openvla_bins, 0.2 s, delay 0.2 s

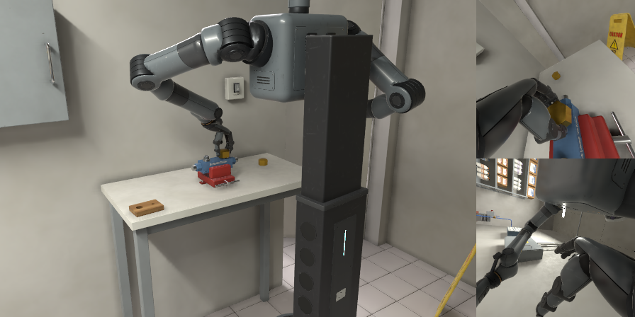R 149 -264 1513, -94 4 35, -33 -44 -84, 96, tips 17 -13 122, 29 106 123, 6 107 125, -18 107 121. L -61 -29 1642, 2 96 29, -62 24 -75, 41, tips 16 -17 123, 26 -75 124, 6 -74 124, -14 -42 56. Base. Camera 1420, -1 -96 -29

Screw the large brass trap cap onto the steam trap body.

128 128 128 128 128 128 255 128 128 128 128 128 128 128 128 128 128 128 128 128 128 128 130 172 142 71 128 128 128 128 128 128 128 128 128 128 128 128 128 128 128
